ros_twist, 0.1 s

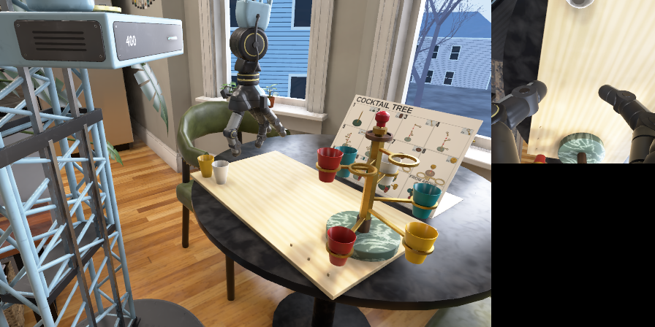R 350 295 186, -1 0 -100, 61 79 -1, 67, tips 0 -46 176, 30 125 157, 0 44 178, -30 125 157. Base. Camera 452 -564 513, -11 91 -41, 99 12 -1

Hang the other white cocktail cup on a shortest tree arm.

twist: {linear: {x: -0.183, y: 0.150, z: -0.085}, angular: {x: -0.01, y: -0.04, z: 0.04}}
gripper: {position: 0.068}
thumb: {thumb_x: 0.000, thumb_y: 0.000, thumb_z: 0.000}
index: {index_x: 0.000, index_y: 0.000, index_z: 0.000}
middle: {middle_x: 0.000, middle_y: 0.000, middle_z: 0.000}
ring: {ring_x: 0.000, ring_y: 0.000, ring_z: 0.000}
cmd_vel: {linear: {x: 0.000, y: 0.000}, angular: {z: 0.00}}
